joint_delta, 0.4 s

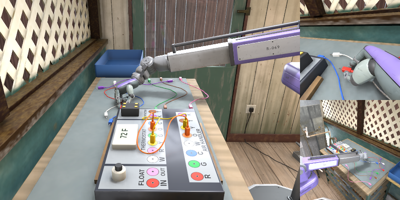R joints 16 77 235 56 -55 -24, 835 -43 25, 1 68 -73, 100 -2 0, 0, tips 17 38 122, 16 61 122, 6 34 83, -8 30 75, -17 31 66. Torso joints 686. Base. Camera 738 908 467, -2 -92 -40, -100 2 0

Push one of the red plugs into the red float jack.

R499506494497510504500t499507498i500494499m501499495r500498494l501499496 B500500500
